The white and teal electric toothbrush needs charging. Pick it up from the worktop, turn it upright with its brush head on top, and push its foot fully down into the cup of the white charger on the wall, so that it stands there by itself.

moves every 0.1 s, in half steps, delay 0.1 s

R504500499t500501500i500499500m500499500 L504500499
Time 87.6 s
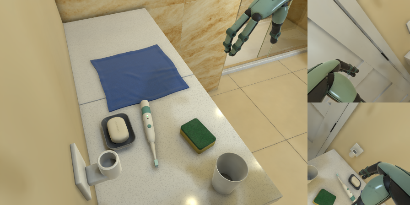C548 R545563345500600500406500465080t513490603i518589604m503590605e566524303 L544547229500600500594500535081t513510603i518411604m503411605e597524194

R492508500t500509501i500491501m500491500
R472522505500502503500t500512501i500487501m500488500
R452538510t500513501i500487501m500488500
R439550514500504503500t500505500i500495500m500495500
R429558515498506504500t500505500i500497500m500495500
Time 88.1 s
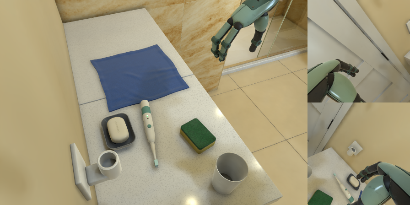C548 R537570347499600500406499466060t513503605i518575606m503577605e563527305 L544547229500600500594500535081t513510603i518411604m503411605e597524194

R425562516498506507500t500504500m500499500
R425566516501504507500t500514500i500492500m500495500
R427568517501506507500t500504500i500498500m500498500
R429570515498506507500t501511499i500493499m500494499
R430572514498506507500t500494500i500503500m500500499
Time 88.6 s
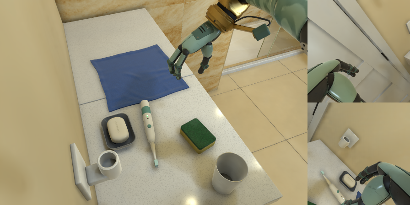C548 R515588352495600499404495471046t513512605i518570606m503572605e553536310 L544547229500600500594500535081t513510603i518411604m503411605e597524194

R433576514500508508500m500501500
R436578514500508508500
R443582513498508510500
R449588510500508511500
R459586509500508508500
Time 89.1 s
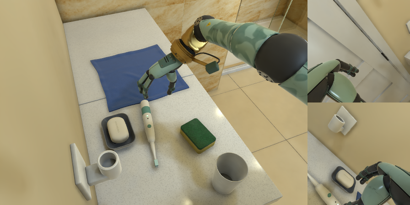C548 R497610356489599497403488477053t513507605i518572606m503572605e546551318 L544547229500600500594500535081t513510603i518411604m503411605e597524194

R473578506500508508500
R486562502500508508500
R497548500
R503530497500502503500
R503510497
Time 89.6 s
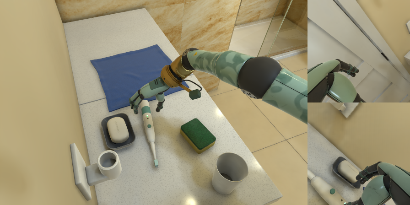C548 R490629358483599497403483483053t513506605i518572606m503572605e544566323 L544547229500600500594500535081t513510603i518411604m503411605e597524194

hold
hold
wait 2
R507498496
R507498493
R509496492
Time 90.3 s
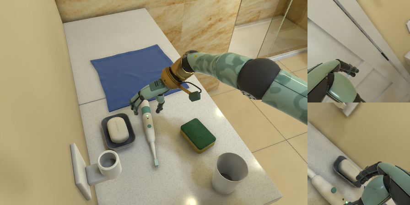C548 R490629358483598497403483483053t513506605i518572606m503572605e544567324 L544547229500600500594500535081t513510603i518411604m503411605e597524194

hold
hold
hold
R504516499
R501536499t500504500i500497500m500496500
R501544499t500503500i500499500m500499500
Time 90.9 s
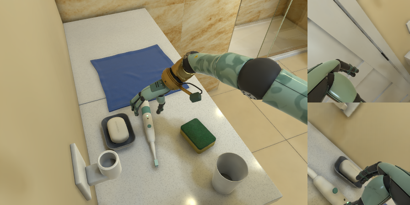C548 R491631358483599497403483483053t513506605i518572606m503572605e544567324 L544547229500600500594500535081t513510603i518411604m503411605e597524194

R504542499t500509500i500495500m500497500
R506534497t500504500m500495500
R504526496t500504500i500496500
R504516496t500504500i500495500m500495500
R507506496t500501500i500498500m500499500
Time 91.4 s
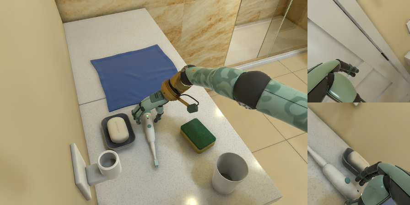C548 R490642358483598497403483483041t513513605i518567606m503567605e545576326 L544547229500600500594500535081t513510603i518411604m503411605e597524194

Rt500507499i500494499m500497500
Rt500501500i500498500
Rt500505499i500495499
Rt500502500i500497500m500497500
Rt500504500i500495500m500495500
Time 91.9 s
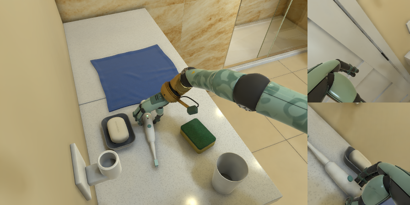C548 R490643358483598497403483483031t513518604i518561605m504563605e545577326 L544547229500600500594500535081t513510603i518411604m503411605e597524194

Rt500503500i500501500m500495500
Rt500504500m500495500
Rt500501500i500498500m500499500
Rt501509498i500492499m500497499
Rt501517495i500487497m500494498
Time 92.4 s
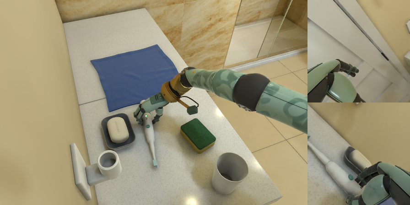C548 R490643358483599497403483483025t513521605i518560605m504559606e545577326 L544547229500600500594500535081t513510603i518411604m503411605e597524194

R504498496t502521493i499486496m500493497
Ri499487496
Rt502521493i499486496m500492497
hold
hold
hold
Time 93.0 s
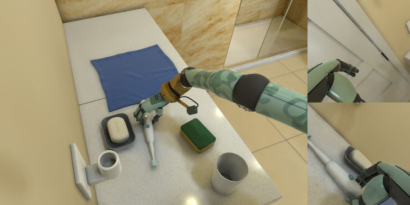C548 R490643358483599497403483483022t513523604i517557605m503558605e545578326 L544547229500600500594500535081t513510603i518411604m503411605e597524194

hold
R507496496
hold
R506496494
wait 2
R506476494
R506456492
R504438490493502501500
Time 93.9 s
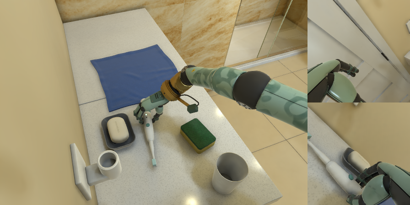C548 R490640358483598497403483483022t513523604i517557605m503557605e545576326 L544547229500600500594500535081t513510603i518411604m503411605e597524194

R505422487484506504500
R501408480476508504500
R498400474469510505500
R497398467466512505500e513450496
R495400460464512506500e512452492
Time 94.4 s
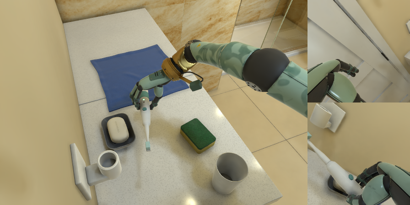C548 R489616353479595478403477494022t513523604i517557605m503557605e545561323 L544547229500600500594500535081t513510603i518411604m503411605e597524194

R494404456464510506500e509458486
R493408452464510506500t501521493m501493498
R490414449464512506500
R489420445464512506500
R489428442464512506500
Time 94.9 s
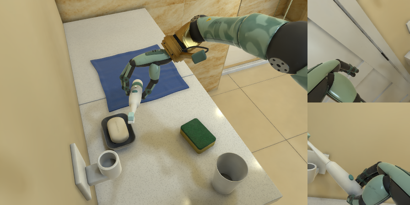C548 R485591340469582451405473514022t512523604i517557605m504558605e548547318 L544547229500600500594500535081t513510603i518411604m503411605e597524194

R489436442464510506500
R489446442464510506500
R490454443464512506500
R490462443464512506500
R489470445464510506500
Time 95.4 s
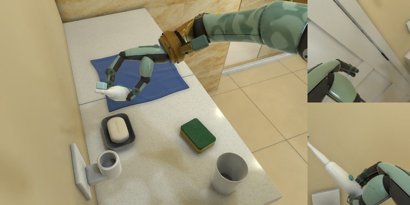C548 R481575324458559431409475534022t512523604i517557605m504558605e551537309 L544547229500600500594500535081t513510603i518411604m503411605e597524194

R490478446464510506500
R491486450466512505500
R493494455466512505500
R494500459464510506500
R497508465464510506500
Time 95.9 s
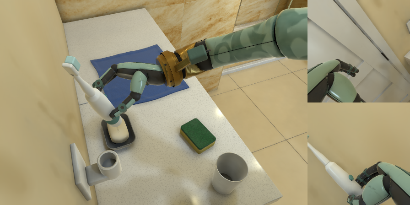C548 R476570310447531421415485550022t512523604i517557605m504558605e554532304 L544547229500600500594500535081t513510603i518411604m503411605e597524194

R498514469464512506500
R499516476469510505500
R500516483473508504500
R502516487479506504500
R503516492486504502500
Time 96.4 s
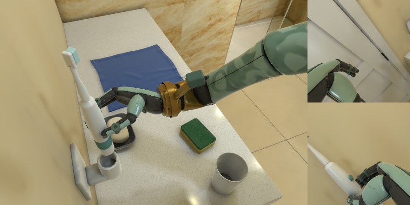C548 R474573304439504421421498561022t512523604i517557605m504558605e552534305 L544547229500600500594500535081t513510603i518411604m503411605e597524194

R504510496493502501500
hold
hold
Rt504521493m500492497
hold
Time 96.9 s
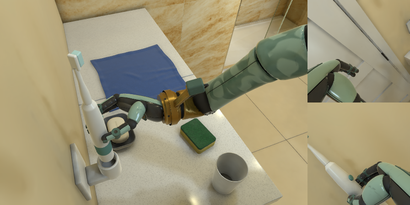C548 R474575303438500422422500562022t512523604i517557605m504558605e551536306 L544547229500600500594500535081t513510603i518411604m503411605e597524194

hold
R503500500
R501500501
hold
hold
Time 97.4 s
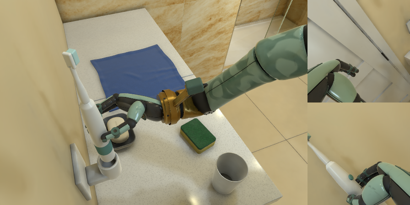C548 R474575304438500422422500562022t513523604i517557605m504557605e550536306 L544547229500600500594500535081t513510603i518411604m503411605e597524194

hold
R504504499498500504500
R504512502497500506500
R503514503
R503514500499500501500
R504518499
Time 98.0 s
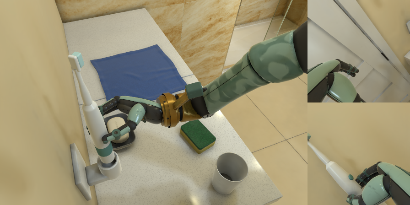C548 R474578304438497422422499562022t513523604i517557605m504557605e549539308 L544547229500600500594500535081t513510603i518411604m503411605e597524194

R504520499
R504522499
R504522499
R504518499
R504512499
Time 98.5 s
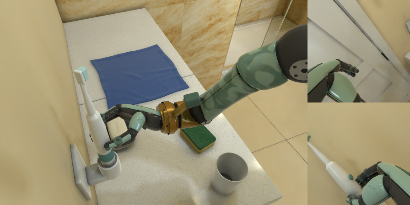C548 R474584304438497422422499562022t513523604i517557605m504557605e546543309 L544547229500600500594500535081t513510603i518411604m503411605e597524194

R504508499
R503506497
hold
Rt501521493m500493498
R504500499
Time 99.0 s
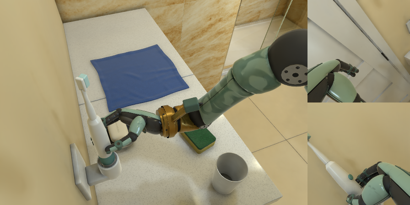C548 R474586304438497422422499562022t514523604i517557605m504557605e545545310 L544547229500600500594500535081t513510603i518411604m503411605e597524194

hold
Rt501516495i500489497m500494498
Rt500505499i500496499m500498499
Rt500499500i500501500m500501500
Rt500498500i500502500m500502500
Rt500497500i500503500m500503500
Rt500496500i500504500m500504500
Rt500494500i500505500m500505500
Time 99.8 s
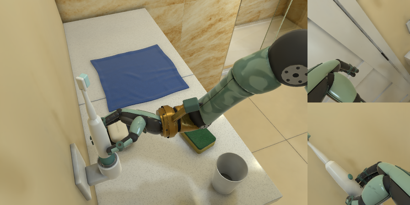C548 R474586304438497422422499562028t513519604i518560605m503560605e545545310 L544547229500600500594500535081t513510603i518411604m503411605e597524194

Rt499495500
hold
hold
R506500500t500496500i500503500m500503500
R511500506t500488500i500512500m500512500
R519498517t500481500i500520500m500519500
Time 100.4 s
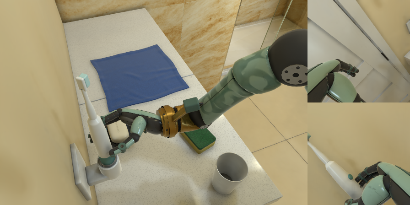C548 R474586304438497422422499562039t513513604i518565605m503565605e545545310 L544547229500600500594500535081t513510603i518411604m503411605e597524194

R530498532t500481499i500517500m500521500
R538498543t500486498i500510499
R547498552i500506499
R548498556
R543498548
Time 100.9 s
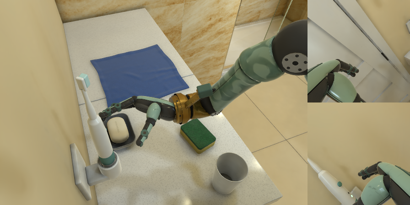C548 R482586314438497422422499562080t513490603i518587605m503589605e549544315 L544547229500600500594500535081t513510603i518411604m503411605e597524194

R533500535
R519500517
hold
hold
hold
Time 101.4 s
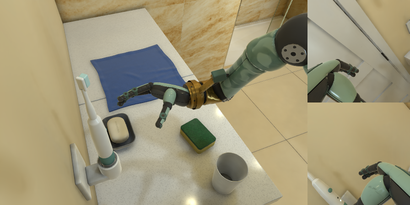C548 R489586323438497422422499562080t513489603i518589604m503590605e551545319 L544547229500600500594500535081t513510603i518411604m503411605e597524194

hold
hold
hold
hold
hold
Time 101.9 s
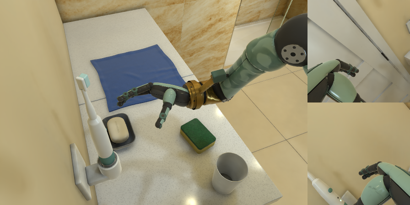C548 R489586323438497422422499562080t513489603i518589604m503590605e551545319 L544547229500600500594500535081t513510603i518411604m503411605e597524194

hold
hold
hold
hold
hold
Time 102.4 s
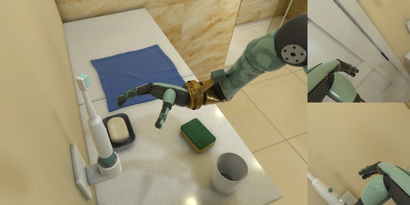C548 R489586322438497422422499562080t513489603i518589604m503590605e551545319 L544547229500600500594500535081t513510603i518411604m503411605e597524194

hold
hold
hold
hold
hold
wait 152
done
